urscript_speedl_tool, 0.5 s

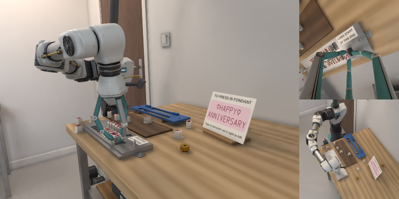R -108 228 609, -1 97 24, -46 20 -86, 23, tips 0 -19 199, 13 8 199, -16 9 199. Camera 268, -1 19 98, 100 4 0

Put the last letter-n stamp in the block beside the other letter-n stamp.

speedl(in_tool([-0.006, -0.011, 0.007, -0.32, 0.19, 0.00]), a=5)
rq_move(222)
set_thumb([0.000, -0.003, 0.001])
set_index([0.003, 0.002, 0.000])
set_middle([-0.001, 0.002, 0.002])
